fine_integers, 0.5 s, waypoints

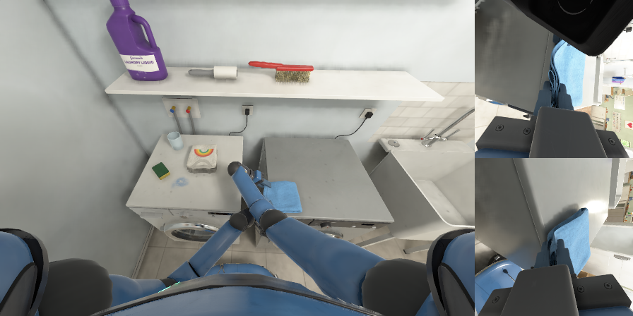R 538 -164 23, -6 -79 -61, -5 -61 79, 14. L 431 -157 20, 55 -69 -48, -4 -60 80, 14. Base. Camera 107 0 787, 63 0 -77, 0 -100 0
53809,-16446,2266,22313,-834,-421,1360,43107,-15672,2028,21244,2739,6555,1375,0,0,0

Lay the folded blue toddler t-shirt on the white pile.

53834,-15961,1577,22308,-843,-410,660,43142,-15202,1360,21241,2717,6584,675,-3,7,2
